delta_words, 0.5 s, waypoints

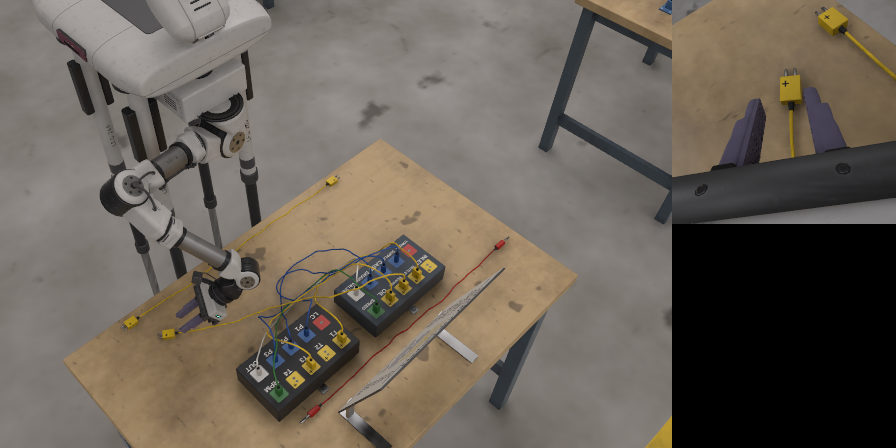R -378 1594 984, -77 58 -28, -34 0 94, 36. Base. Camera 1649, 1 77 64, 100 -1 0

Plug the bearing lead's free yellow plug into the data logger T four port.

R left 38 down 42 near 9 cw 6 B500500500
